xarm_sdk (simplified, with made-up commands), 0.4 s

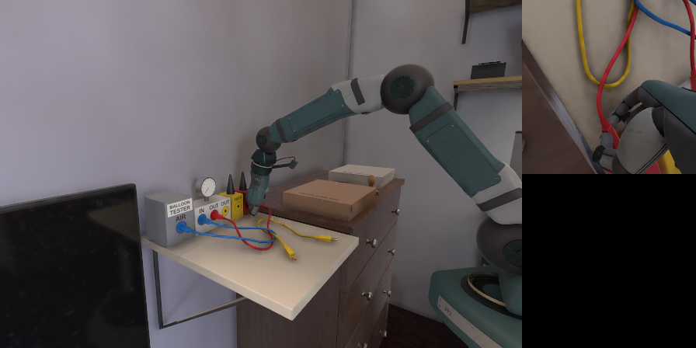R 449 -468 28, -13 -70 -71, 52 56 -65, 1, tips 18 35 106, 19 57 107, 7 45 62. Base. Camera 586 353 298, -17 -97 -19, -98 17 0
arm.set_servo_cartesian([449.4, -468.0, 28.4, -137.5, 16.7, 151.8])
arm.set_gripper_position(10)
arm.move_thumb(18.3, 34.8, 105.6)
arm.move_index(19.0, 57.0, 107.2)
arm.move_middle(6.6, 45.0, 61.9)
base.move(0.0, 0.0, 0.0)

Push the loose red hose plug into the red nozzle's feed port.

arm.set_servo_cartesian([452.2, -472.3, 29.8, -137.6, 16.8, 151.9])
arm.set_gripper_position(0)
arm.move_thumb(18.4, 42.7, 102.6)
arm.move_index(20.5, 45.0, 99.2)
arm.move_middle(6.5, 45.0, 61.8)
